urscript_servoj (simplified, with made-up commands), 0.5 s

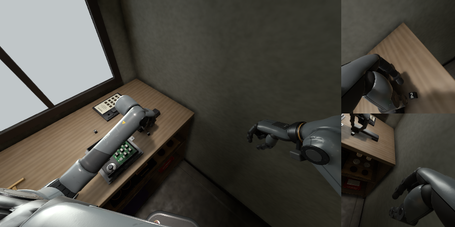R joints -9 58 3 142 60 -73 6, 439 -249 194, 0 0 -100, 82 57 0, 7, tips 17 30 124, 25 63 125, 6 44 75, -13 40 67. L joints 6 31 -19 117 26 -81 6, 516 217 67, -11 12 -99, -90 41 15, 11, tips 17 -27 124, 25 -66 125, 6 -44 75, -13 -40 67. Torso joints 689. Base. Head 11 48. Camera 127 16 642, 65 13 -75, 20 -98 0
right: servoj([-0.1575, 1.0156, 0.0504, 2.4782, 1.0542, -1.2801, 0.1117])
right: rq_move(236)
right: set_thumb([0.017, 0.030, 0.124])
right: set_index([0.025, 0.063, 0.125])
right: set_middle([0.006, 0.044, 0.075])
right: set_ring([-0.013, 0.040, 0.067])
left: servoj([0.1055, 0.5359, -0.3301, 2.0345, 0.4588, -1.4083, 0.0983])
left: rq_move(225)
left: set_thumb([0.017, -0.027, 0.124])
left: set_index([0.025, -0.066, 0.125])
left: set_middle([0.006, -0.044, 0.075])
left: set_ring([-0.013, -0.040, 0.067])
set_torso([0.689])
set_base([0.000, 0.000, 0.0000])
set_head([0.2000, 0.8435])

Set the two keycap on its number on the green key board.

right: rq_move(235)
right: set_index([0.025, 0.064, 0.125])
right: set_ring([-0.013, 0.040, 0.066])
left: servoj([0.0726, 0.5302, -0.3453, 1.9977, 0.4400, -1.3408, 0.0829])
left: set_ring([-0.013, -0.040, 0.066])
set_base([0.000, 0.000, -0.0002])
